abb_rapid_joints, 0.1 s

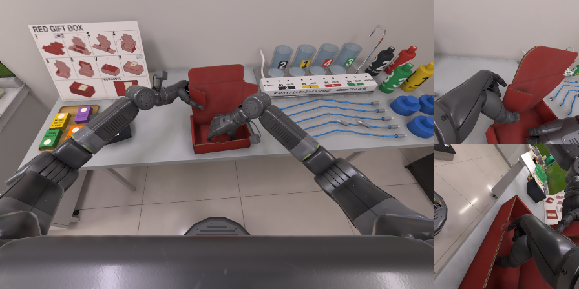R joints 39 20 -47 89 65 -72 -56, 446 -14 877, 18 2 -98, -11 99 0, 47, tips 15 4 124, 15 90 125, 6 44 73, -10 40 65, -21 39 59. L joints 44 35 -51 86 74 -34 44, 561 62 979, -3 -82 -57, -100 3 0, 49, tips 17 -3 125, 15 -89 125, 6 -44 74, -10 -41 66, -21 -39 60. Torso joints 378. Base. Head 0 58. Camera 59 0 1455, 53 0 -85, 0 -100 0
T_ROB_R: MoveAbsJ [38.7,19.9,-47.5,88.8,64.7,-72.0,-56.4], vmax, fine, tool0;
T_ROB_R: g_MoveTo 47.4;
T_ROB_R: Set_thumb [15.0,4.4,124.3];
T_ROB_R: Set_index [14.7,89.7,125.4];
T_ROB_R: Set_middle [6.0,43.9,72.7];
T_ROB_R: Set_ring [-9.9,40.4,65.0];
T_ROB_R: Set_little [-21.3,39.1,58.7];
T_ROB_L: MoveAbsJ [43.7,35.4,-50.6,86.5,73.8,-34.0,43.9], vmax, fine, tool0;
T_ROB_L: g_MoveTo 48.7;
T_ROB_L: Set_thumb [17.2,-2.7,124.6];
T_ROB_L: Set_index [14.6,-89.0,125.4];
T_ROB_L: Set_middle [5.9,-43.8,74.3];
T_ROB_L: Set_ring [-9.6,-40.7,66.0];
T_ROB_L: Set_little [-21.4,-39.4,59.9];
Set_torso [377.7];
Set_base [0.0,0.0,0.0];
Set_head [0.0,58.0];

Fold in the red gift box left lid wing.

T_ROB_R: MoveAbsJ [38.2,19.7,-47.7,87.5,64.6,-71.3,-57.4], vmax, fine, tool0;
T_ROB_R: g_MoveTo 20.8;
T_ROB_R: Set_thumb [15.8,21.5,123.9];
T_ROB_R: Set_index [15.6,73.5,125.6];
T_ROB_R: Set_middle [6.0,43.9,69.8];
T_ROB_R: Set_ring [-9.9,40.3,62.2];
T_ROB_R: Set_little [-20.6,40.1,56.3];
T_ROB_L: MoveAbsJ [40.4,40.0,-49.7,92.5,72.6,-33.2,46.5], vmax, fine, tool0;
T_ROB_L: g_MoveTo 43.7;
T_ROB_L: Set_thumb [17.1,-7.4,124.3];
T_ROB_L: Set_index [14.7,-89.2,125.4];
T_ROB_L: Set_middle [5.8,-43.8,74.4];
T_ROB_L: Set_little [-21.2,-39.4,60.0];
Set_base [0.1,0.0,0.0];
